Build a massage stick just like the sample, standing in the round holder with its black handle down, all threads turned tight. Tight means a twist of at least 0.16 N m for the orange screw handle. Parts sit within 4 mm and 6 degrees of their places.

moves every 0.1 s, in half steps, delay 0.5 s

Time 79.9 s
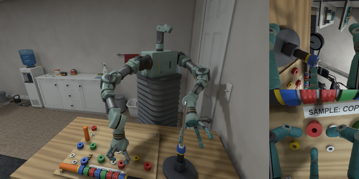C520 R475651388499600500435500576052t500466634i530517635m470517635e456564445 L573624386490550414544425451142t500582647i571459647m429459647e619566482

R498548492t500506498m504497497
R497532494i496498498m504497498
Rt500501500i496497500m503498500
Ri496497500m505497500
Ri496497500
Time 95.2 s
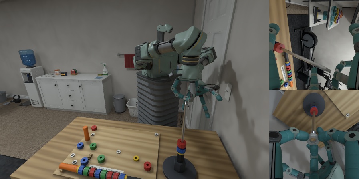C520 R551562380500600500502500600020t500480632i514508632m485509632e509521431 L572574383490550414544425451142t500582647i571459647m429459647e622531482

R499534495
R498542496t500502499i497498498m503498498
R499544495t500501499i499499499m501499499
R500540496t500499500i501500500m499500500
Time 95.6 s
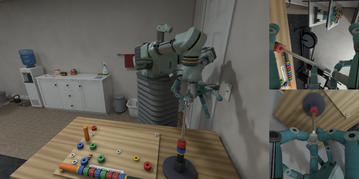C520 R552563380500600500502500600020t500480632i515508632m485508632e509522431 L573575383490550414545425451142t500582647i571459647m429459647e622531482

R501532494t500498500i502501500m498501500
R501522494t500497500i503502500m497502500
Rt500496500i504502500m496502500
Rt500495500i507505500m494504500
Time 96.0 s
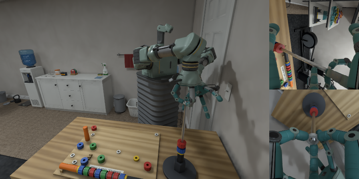C520 R552568380500600500502500600021t500479632i515508632m485508632e507524430 L572575382490550414545425451142t500582647i571459647m429459647e621531482

hold
hold
hold
hold
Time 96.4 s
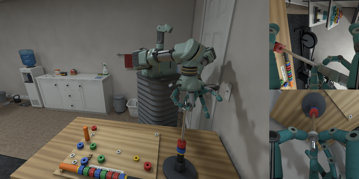C520 R552573380500600500502500600026t500476632i517509632m482510632e505528430 L572575383490550414544425451142t500582647i571459647m429459647e621531482

R499480495 L499526495
R499452495 L500554496
R500412493 L500588496e523548497
R492390493t500497500i503502500m496503500 L499610495e520562498
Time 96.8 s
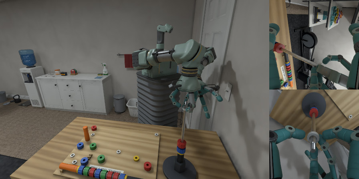C520 R552573380500600500502500600038t500472632i524513633m477513632e505528430 L573575382490550414545425451142t500582647i571459647m429459647e621531482

R456408495t500494502i506504503m493504504 L497622494e515576497
R412446500500502500500t500495502 L495628493
R377498512500504500500 L494628494
R362534526502506501500m499501500 L491624492
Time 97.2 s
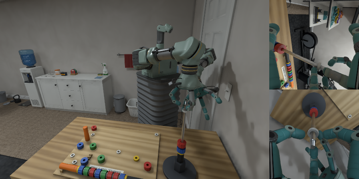C520 R551569380500600500502500600039t500472632i524513633m477513632e506527430 L572579383490550414544425451142t500582647i571459647m429459647e621533482

R367556545 L492606493
R378568559500506500500 L496584495
R390574570t500499501 L501558503
R397578574500506500500 L506538510
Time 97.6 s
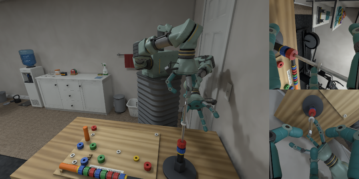C520 R542556381500600500503500600052t500467634i529517635m470517636e500517433 L573599382489550414545425451142t500582647i571459647m429459647e620548480

R399580573 L507524516
R399582573503504499500 L505514519
R397582574503504499500 L503510515
R394582575503506499500
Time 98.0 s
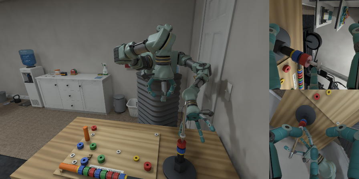C520 R524564388500600500505500600052t500466635i529517635m470517635e481522435 L571612382490550414544425451142t500582647i571459647m429459647e618558481

R393580577 L498504499
R393580577502506501500
R396580576
R397582574502504501500
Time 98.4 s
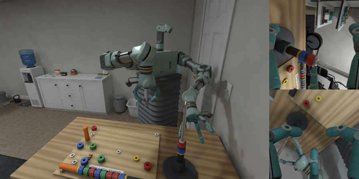C520 R507577402500600499508501600053t500465635i529517635m470517635e455534445 L573615386490550414545425451142t500582647i571459647m429459647e621561482

R397582574500504500500
R396582576501506498500
R396580576
R396580576501506498500
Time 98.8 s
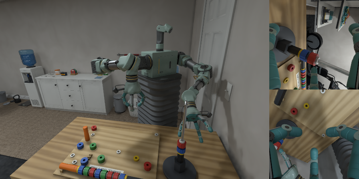C520 R490589414500600500511500599053t500465635i529517635m470517635e439542459 L572615387490550414545425451142t500582647i571459647m429459647e622561482

R396580576502504501500e445536635
R394580575502504501500e453534637
R396580576502504501500e462534637
R396582576500504500500e470530640
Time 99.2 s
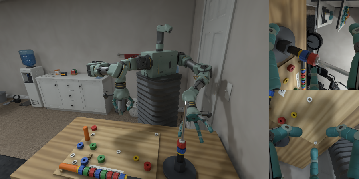C520 R474601426500600500514500599053t500465635i529517635m470517635e427549476 L573615387490550414545425451142t500582647i571459647m429459647e622561482

R395582578500506500500e478526638
R395582578e485524637
R395582578500506500500e493524632
R396582576e499524625
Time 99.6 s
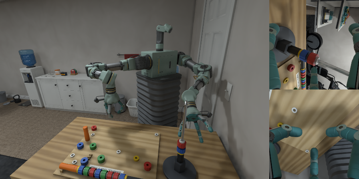C520 R458613439500600500516500599053t500465635i529517635m470517635e420554494 L572615387490550414545425451142t500582647i571459647m429459647e622561482

R395586573502504501500e503522618
R398588572502504501500e508524609
R399592571502504501500e512528595
R405594568500504500500
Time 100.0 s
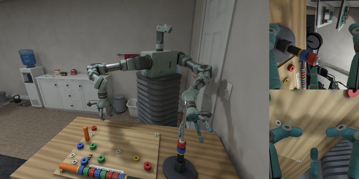C520 R444624450500600500518500598053t500465635i529517635m470517635e417557508 L572615387490550414545425451142t500582647i571459647m429459647e622561482

R418588557
R438576543
R463552525
hold
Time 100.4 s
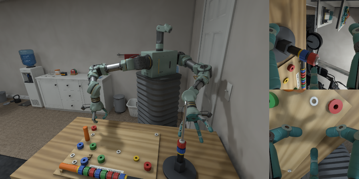C520 R426639463500600500521500598053t500465635i529517635m470517635e417562526 L572615387490550414545425451142t500582647i571459647m429459647e622561482

hold
hold
hold
hold
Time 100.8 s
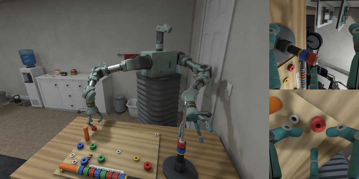C520 R416650471501600500522500598053t500465635i530517635m470517635e419566532 L572615387490550414545425451142t500582647i571459647m429459647e622561482

hold
R498504499
hold
R498504499
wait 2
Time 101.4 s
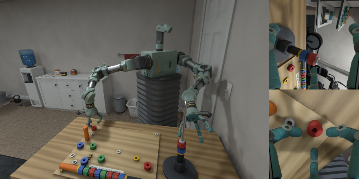C520 R415652472500600500522500598053t500465635i530517635m470517635e419567533 L572615387490550414545425451142t500582647i571459647m429459647e622561482

R497530498
R497554498t500504498i497498497m504498497e511530518
R498568496t500506497i496498497m505497497e513540514
R499564497i496498498
R499546497t500502499i497498499m504498499
R499530497i496497500m504497500
